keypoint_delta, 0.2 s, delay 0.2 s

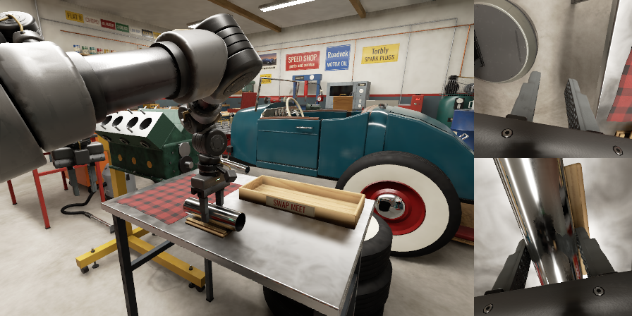R -74 324 636, 0 100 0, -57 0 -82, 52. L -414 237 618, 0 100 0, 74 0 67, 30. Base. Camera 357, 0 25 97, 100 1 0

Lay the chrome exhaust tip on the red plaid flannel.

R500440499494499493505500509 L500500500
